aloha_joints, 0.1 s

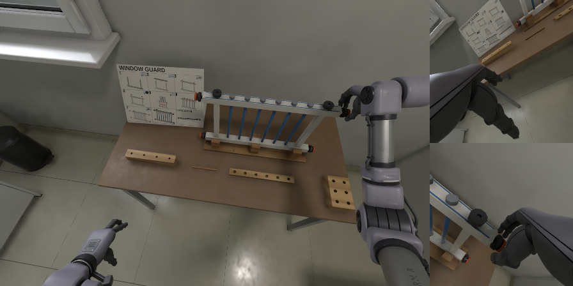R joints 37 33 87 24 -88 6, 603 -512 335, -1 -4 -100, 98 -20 0, 44, tips 15 17 124, 23 77 125, 5 74 125, -12 42 60, -27 38 54. L joints -38 26 135 12 -56 15, 292 318 120, 0 -2 -100, -100 10 -1, 96, tips 15 12 123, 26 -105 124, 5 -106 125, -11 -40 66, -27 -38 59. Torso joints 477. Base. Head -6 60. Camera 226 -7 854, 50 -6 -87, -11 -99 0
[-0.669, 0.447, 2.348, 0.210, -0.986, 0.253, 1.00, 0.015, 0.012, 0.123, 0.026, -0.105, 0.124, 0.005, -0.106, 0.125, -0.011, -0.040, 0.066, -0.027, -0.038, 0.059, 0.650, 0.577, 1.519, 0.423, -1.543, 0.111, 0.45, 0.015, 0.017, 0.124, 0.023, 0.077, 0.125, 0.005, 0.074, 0.125, -0.012, 0.042, 0.060, -0.027, 0.038, 0.054, 0.477, 0.000, 0.000, 0.000, -0.111, 1.046]

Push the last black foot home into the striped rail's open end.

[-0.669, 0.448, 2.348, 0.210, -0.986, 0.253, 1.00, 0.015, 0.012, 0.123, 0.026, -0.105, 0.125, 0.005, -0.105, 0.125, -0.011, -0.040, 0.066, -0.027, -0.038, 0.059, 0.650, 0.577, 1.519, 0.423, -1.543, 0.111, 0.46, 0.015, 0.016, 0.124, 0.024, 0.077, 0.125, 0.005, 0.075, 0.125, -0.012, 0.041, 0.064, -0.027, 0.038, 0.058, 0.477, 0.000, 0.000, 0.000, -0.111, 1.046]
